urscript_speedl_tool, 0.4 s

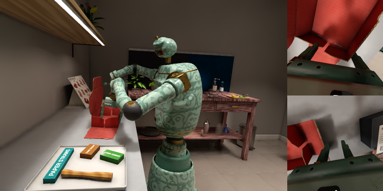R -231 289 1353, -1 100 6, -4 -6 100, 39. L -188 319 978, -17 98 -4, 96 18 21, 103. Base. Camera 384, 1 17 99, 100 -5 0

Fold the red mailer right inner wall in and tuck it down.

speedl(in_tool([0.029, -0.099, -0.100, 0.00, 0.21, 0.01]), a=5) # right
rq_move(123) # right
speedl(in_tool([0.000, 0.000, 0.000, 0.00, 0.00, 0.00]), a=5) # left
rq_move(19) # left
set_base([0.000, 0.000, 0.000])
